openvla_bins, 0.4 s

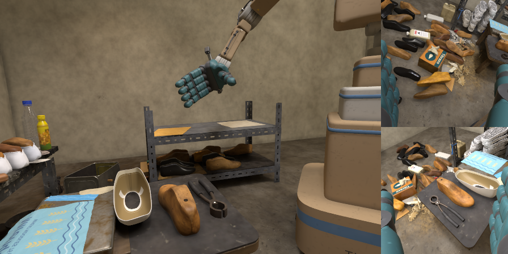R 58 -142 767, -31 52 -79, -88 16 45, 156, tips 0 -96 181, 43 93 184, 14 93 184, -14 93 184, -43 93 184. L 710 -69 173, -85 49 -19, -43 -44 79, 156, tips 0 97 180, 43 -93 183, 14 -93 183, -14 -93 183, -43 -93 183. Camera 316, -4 -99 -16

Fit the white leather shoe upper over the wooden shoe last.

121 131 123 137 128 136 238 128 137 128 128 119 128 128 119 128 128 119 128 128 119 128 128 128 128 128 128 128 255 128 128 128 128 128 128 128 128 128 128 128 128 128 128 128
